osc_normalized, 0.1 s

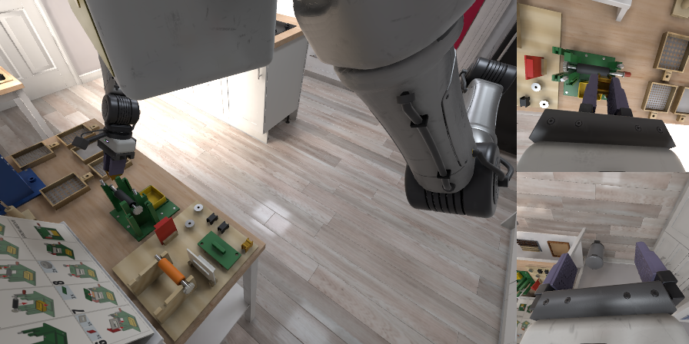R 575 -235 314, 3 7 -100, 52 -85 -5, 94. L -150 258 193, -45 -14 -88, -29 96 0, 19. Base. Camera -111 -393 721, 41 56 -72, 82 -57 3

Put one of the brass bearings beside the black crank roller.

[0.000, 0.000, 0.000, 0.000, 0.000, 0.000, -1.00, -0.030, 0.041, -0.014, 0.000, 0.000, 0.000, 1.00, 0.000, 0.000, 0.000]
